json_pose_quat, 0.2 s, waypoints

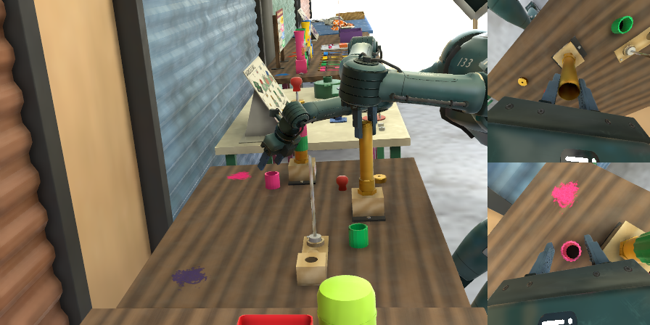R 634 -256 797, 47 -39 -79, -65 -76 -1, 58. L 347 -25 942, 1 -1 -100, 78 63 0, 33. Base. Camera 362 1486 1339, 19 -94 -29, -98 -17 -10
{"right": {"position": [0.634, -0.256, 0.797], "rotation": [0.109, 0.888, -0.326, 0.305], "gripper": 0.058}, "left": {"position": [0.347, -0.025, 0.942], "rotation": [0.007, 0.431, 0.902, -0.002], "gripper": 0.033}, "base": [0.000, 0.000, 0.000]}

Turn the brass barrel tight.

{"left": {"position": [0.348, -0.024, 0.942], "rotation": [0.006, 0.523, 0.853, 0.005], "gripper": 0.023}}
